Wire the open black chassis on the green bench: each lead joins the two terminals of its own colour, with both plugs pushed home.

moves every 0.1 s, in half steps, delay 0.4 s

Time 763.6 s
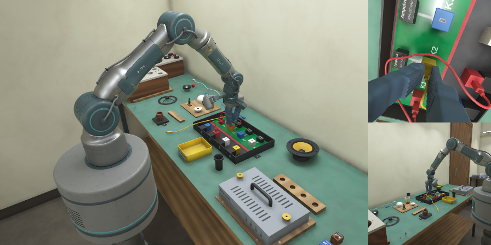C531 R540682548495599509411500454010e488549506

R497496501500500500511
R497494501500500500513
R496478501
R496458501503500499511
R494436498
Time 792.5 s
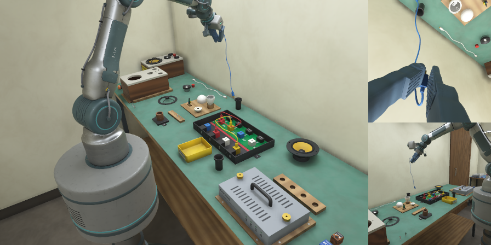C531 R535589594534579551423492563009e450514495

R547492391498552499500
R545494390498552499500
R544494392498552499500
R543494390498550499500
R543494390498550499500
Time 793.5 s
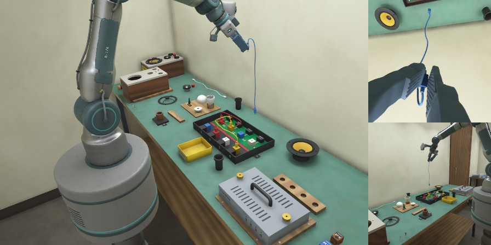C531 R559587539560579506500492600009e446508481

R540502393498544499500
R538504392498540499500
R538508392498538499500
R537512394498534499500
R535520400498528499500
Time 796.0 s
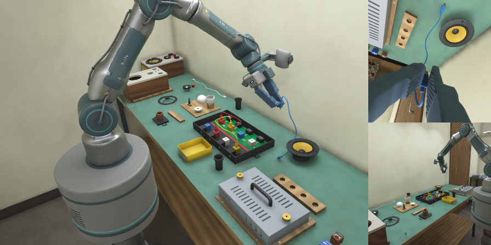C531 R577627484546579459573493568009e474522481

R462562565
R462562565
R461562567
R461562567
R461562567
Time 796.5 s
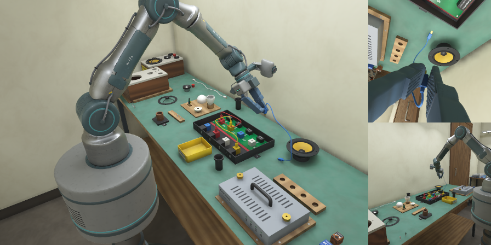C531 R568642501545579459573493567009e476527491

R462562565
R463562566
R465562562
R467560554
R477552539
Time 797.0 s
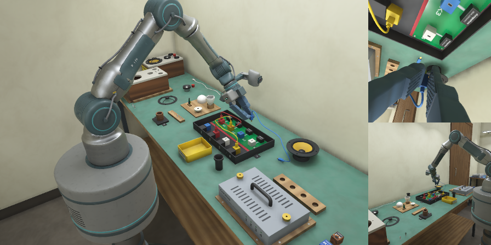C531 R559659518545579459574493567009e478536505

R486540525
R492522510
hold
hold
hold
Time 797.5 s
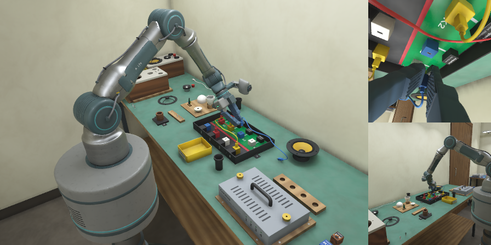C531 R551675532545579459574493567009e478548517

hold
hold
hold
R499496502
hold
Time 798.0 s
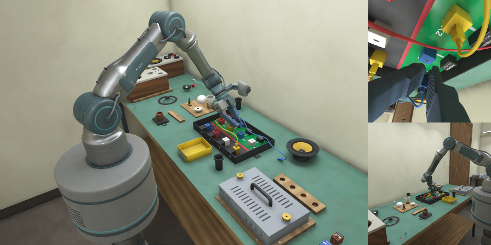C531 R551677533545579459573493568009e479550519

R497498501
hold
hold
hold
R500478494
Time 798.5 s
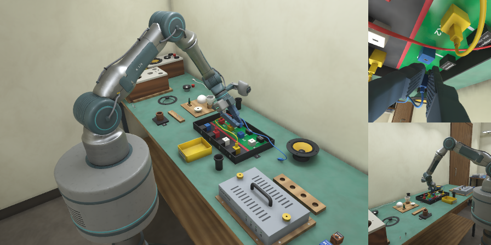C531 R551677533545579459573493568009e479550519

R504458489
R508436482
R513426475
R518418466
R522418459
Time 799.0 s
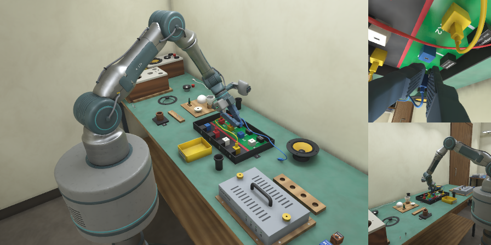C531 R551674533546579459573493568009e478549518

R523418455
R525420451
R525422449
R525424449
R527424450
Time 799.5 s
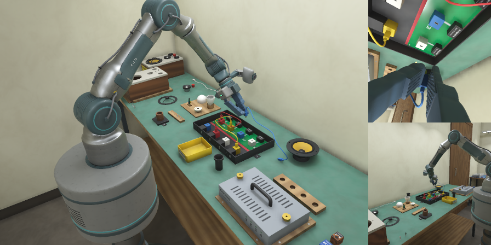C531 R556656525545580460573492568009e475537509

R526422452
R525420451
R524418453
R523418457
R519416462
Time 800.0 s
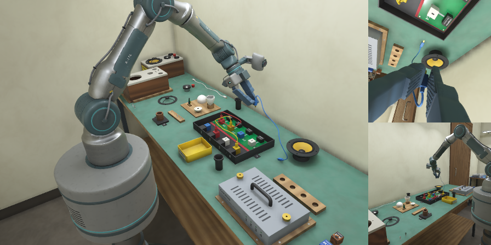C531 R563636512545580460573492568009e472527497

R514418471
R509424478
R504440487
R501456492
R499476496
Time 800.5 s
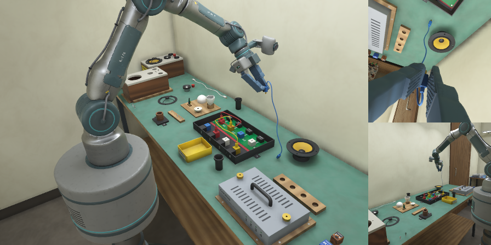C531 R570616501545580460573493568009e467519488

hold
hold
hold
hold
hold
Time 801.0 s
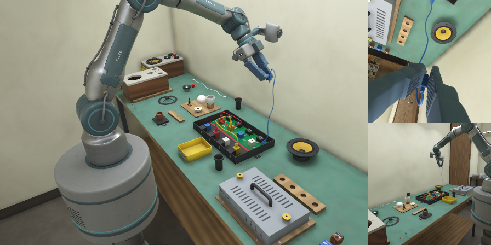C531 R572605499545580460573493568009e464516484

R496496501
R494496500
hold
hold
hold
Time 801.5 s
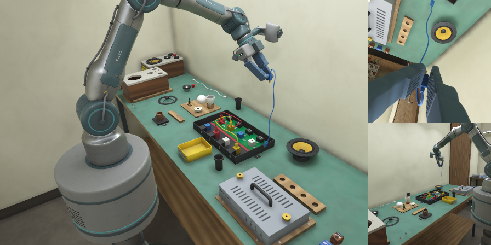C531 R572605499545580460573493568009e464516484

hold
hold
hold
hold
hold
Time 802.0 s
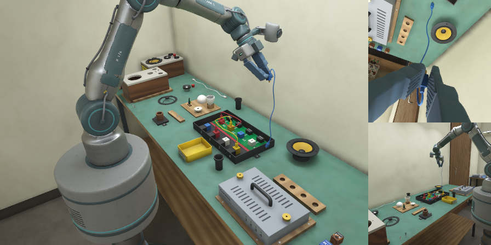C531 R571605499545580460573493568009e464516484

hold
hold
hold
hold
R497496497500498500500
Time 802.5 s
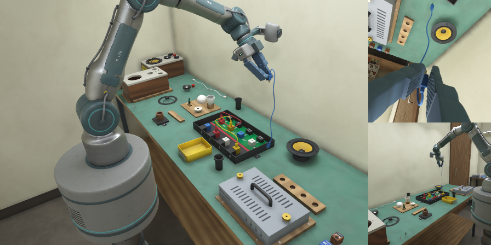C531 R571605499545580460573493568009e464516484

R498496493500496500500
R501496485501490498500
R502496480501484498500
R504496474500480500500
R506496470500476500500
